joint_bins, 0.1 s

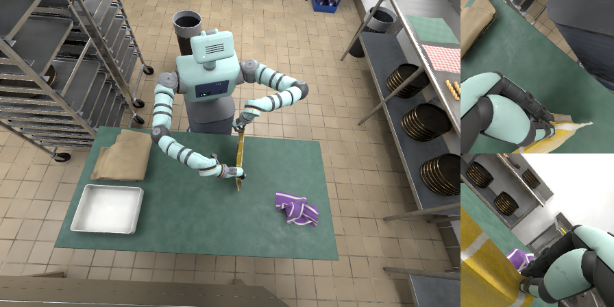R joints 92 38 -57 63 130 -59 -23, 651 16 220, 11 35 -93, 28 89 37, 0, tips 12 30 105, 18 39 105, 4 38 106. L joints 105 60 -67 116 144 -98 2, 402 95 220, 11 35 -93, 28 89 37, 0, tips 13 -32 105, 19 -42 105, 3 -40 105. Torso joints 184. Base. Camera 930 -180 1147, -40 17 -90, 27 96 7

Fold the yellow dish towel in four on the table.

128 127 128 127 128 128 128 0 128 128 128 128 128 128 128 128 128 128 129 128 128 128 128 128 0 128 128 128 128 128 128 128 128 128 128 128 128 128
